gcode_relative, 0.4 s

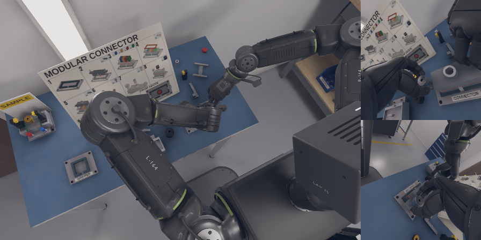R 403 -72 941, 0 -1 -100, -24 97 -1, 29, tips 13 18 104, 20 60 105, 5 61 105, -8 34 55, -18 33 49. L 405 60 940, -1 -1 -100, -97 -26 1, 29, tips 13 -18 104, 20 -60 105, 5 -60 105, -8 -33 55, -18 -33 50. Base. Camera 151 245 1711, 30 -19 -94, -44 -90 4

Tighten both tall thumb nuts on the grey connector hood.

T1 G91 G1 X0.2 Y-0.3 Z0.5 A0.3 B0.0 C27.4 S19.6
T1 M100 (thumb) 0.2 5.1 0.0
T1 M100 (index) 0.0 -4.0 0.5
T1 M100 (middle) 0.5 -0.6 -0.2
T2 G91 G1 X0.6 Y-0.3 Z0.6 A0.4 B0.1 C35.9 S18.7
T2 M100 (thumb) 0.1 -3.8 0.0
T2 M100 (index) -0.8 4.2 0.1
T2 M100 (middle) 0.0 2.4 0.0
